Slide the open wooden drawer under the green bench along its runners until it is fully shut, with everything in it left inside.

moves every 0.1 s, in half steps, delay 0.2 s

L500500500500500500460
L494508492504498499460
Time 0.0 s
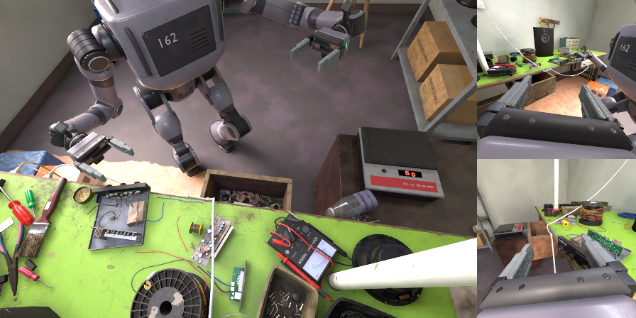C559 R407633328589507454456481412094e355665415 L539610396423507437438515577094e550630491

L484522480508496497460
L472540464513494494500
L462554449519490492500
L455562439522484493460
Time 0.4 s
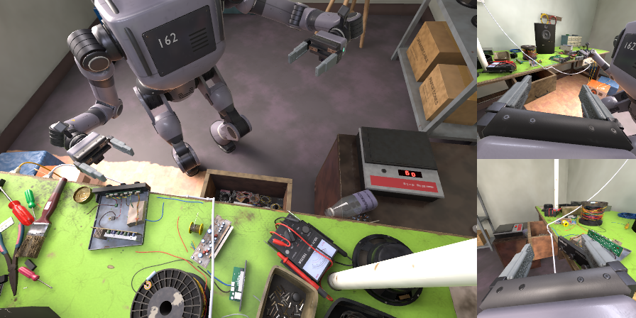C559 R407633328589507454456481412094e355665415 L537613393424511436437513577082e550631491

L449568436524480491460
L448574434523476490473
L447574432521474488500
L446572435523472490500
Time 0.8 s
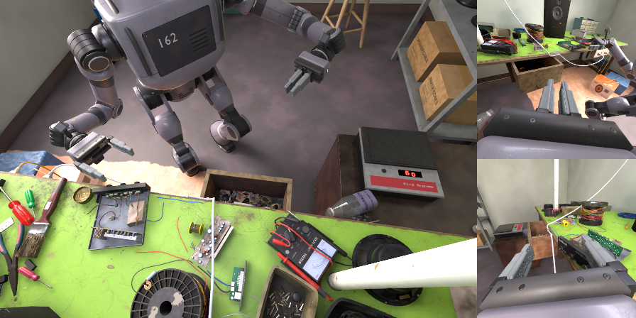C559 R407633328589507454456481412094e355665415 L527627380433526430429504570000e550632487

L446570435523470490500
L446570435520468490500
L446570435518468491500
L448570434517466492500e463544424
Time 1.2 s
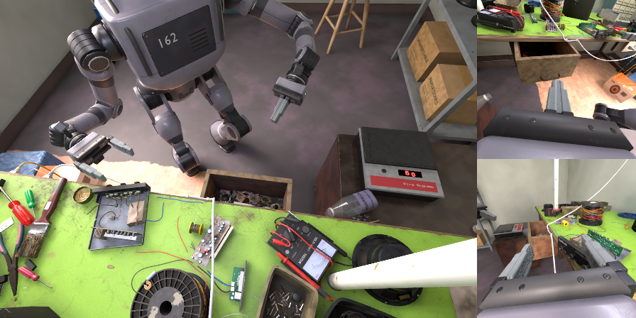C559 R407633328589507454456481412094e355665415 L515643365451543424416500554000e550634479

L450570433517466492500
L455568436516466495500
L463562440513470494500
L472554448512476496500
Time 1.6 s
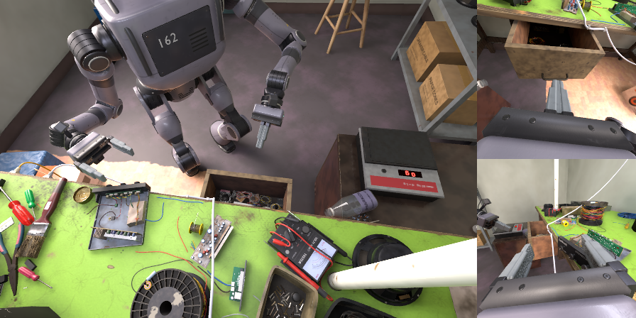C559 R407633328589507454456481412094e355665415 L504658351473555421405499532000e543642463

L479544458509482495500
L488530469506490498500
L494518479
L499510488500498500500
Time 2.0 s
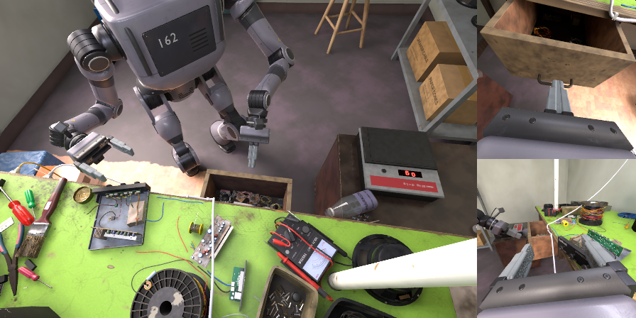C559 R407633328589507454456481412094e355665415 L498668340487561422401500517000e531649450

hold
hold
L500500497
L499500486
L496500470
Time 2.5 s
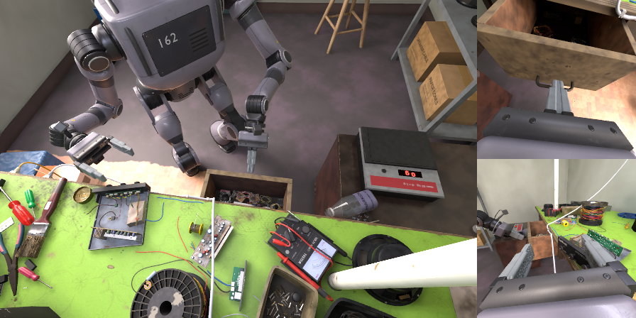C559 R407633328589507454456481412094e355665415 L497670338487562422401500516000e529650447

L492500458
L492500451
L491498441
L489498427
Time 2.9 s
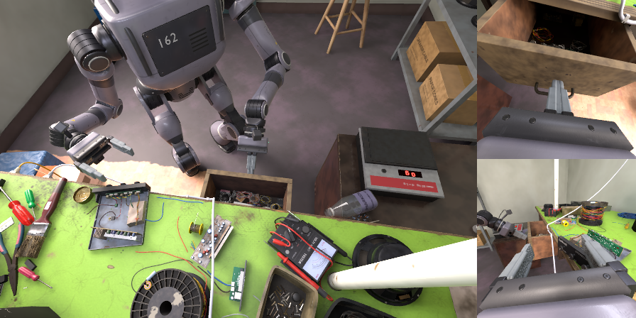C559 R407633328589507454456481412094e355665415 L496670332487562422401500516000e527648442

L489498425
L489498427
L492500435
L492500445
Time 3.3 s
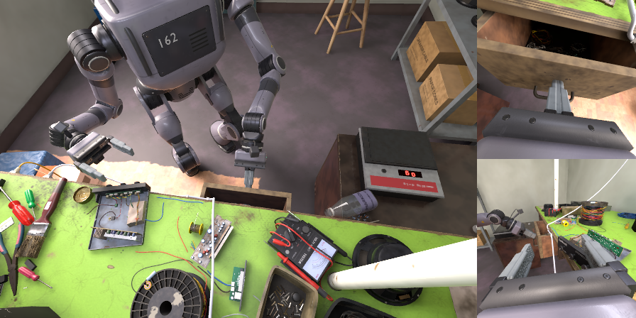C559 R407633328589507454456481412094e355665415 L494670318487562423401500516000e520643430

L495500458
L497500467
L499498476
L498498481
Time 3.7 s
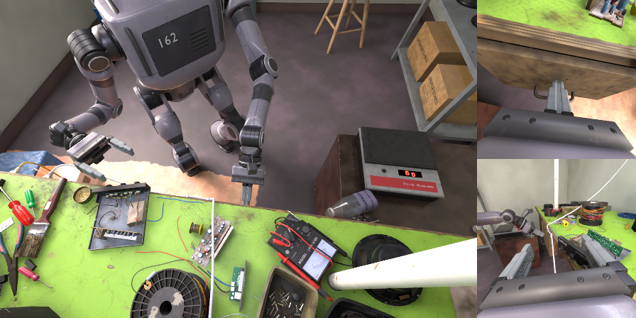C559 R407633328589507454456481412094e355665415 L492670306487562423401500516000e512636419

L499498488
hold
hold
L504500515497500500540
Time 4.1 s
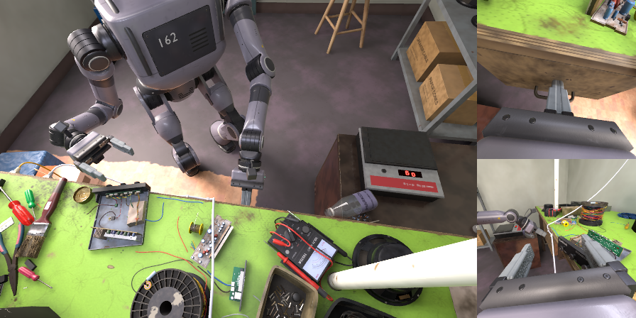C559 R407633328589507454456481412094e355665415 L492670303487563423401499516000e509633417

L509498547497500500540
L512498580500498500540
L513490594500500500540
L513484594500500500540
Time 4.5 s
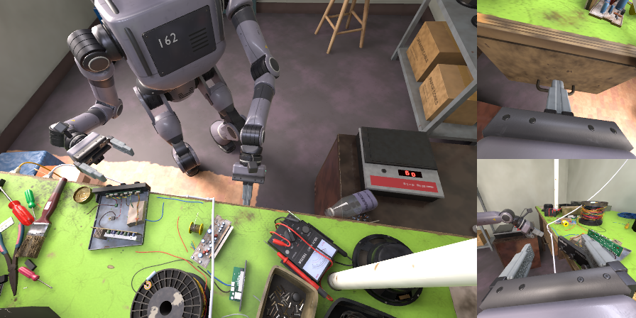C559 R407633328589507454456481412094e355665415 L493669310487562422401500516010e514637421

L513478584500500500540
L508478565501500502529
L506484543
L502492522
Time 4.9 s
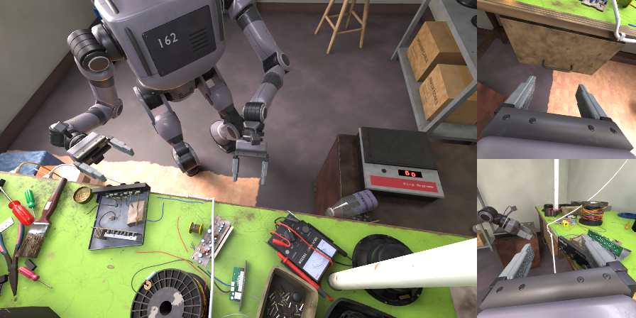C559 R407633328589507454456481412094e355665415 L496665328488561422401500516093e525645437

hold
hold
L501500502
hold
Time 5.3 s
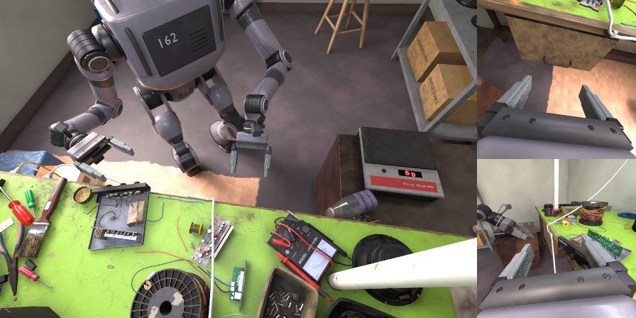C559 R407633328589507454456481412094e355665415 L496663332487562422401500516094e528646441

hold
hold
hold
hold
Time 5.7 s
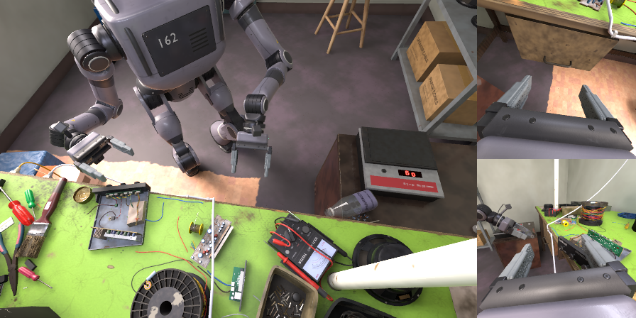C559 R407633328589507454456481412094e355665415 L496663332487562422401500516094e528646441

hold
hold
hold
hold
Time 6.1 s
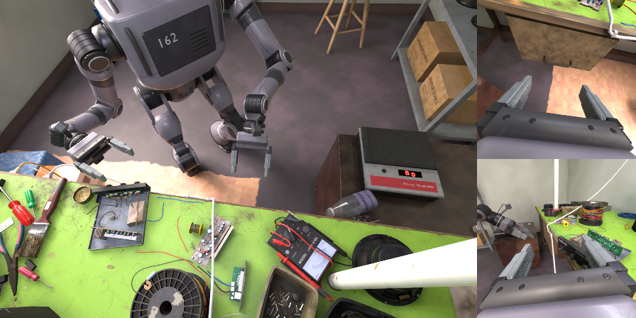C559 R407633328589507454456481412094e355665415 L496663332487562422401500516094e528646441

done
